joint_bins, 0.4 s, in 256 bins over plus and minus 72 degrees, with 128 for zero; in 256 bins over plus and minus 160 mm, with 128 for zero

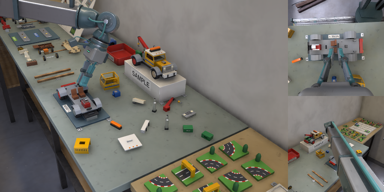R joints 35 83 190 185 -20 -106 138, 617 -484 95, -51 -6 -86, -10 99 -1, 12. Torso joints 708. Base. Camera 386 -1425 620, 39 76 -53, 89 -45 1

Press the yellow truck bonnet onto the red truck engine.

127 133 101 101 128 123 127 30 128 128 128 128
